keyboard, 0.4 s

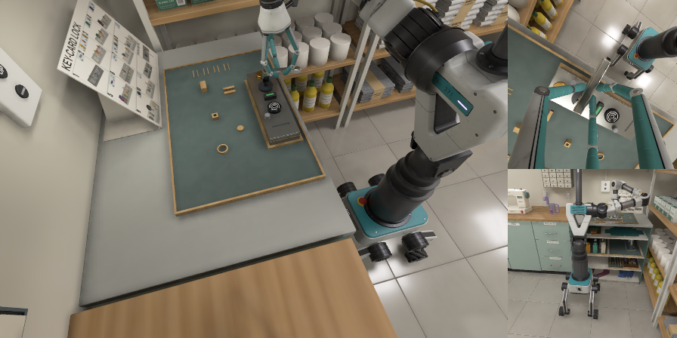R 45 501 671, 11 99 4, 26 1 -97, 21, tips 0 -21 199, 14 8 199, -11 7 199. Base. Camera 1466, -6 84 53, 100 7 0

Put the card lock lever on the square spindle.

> f9 q1 x1 thumb 0 -6 2 index 1 3 1 middle -1 4 1
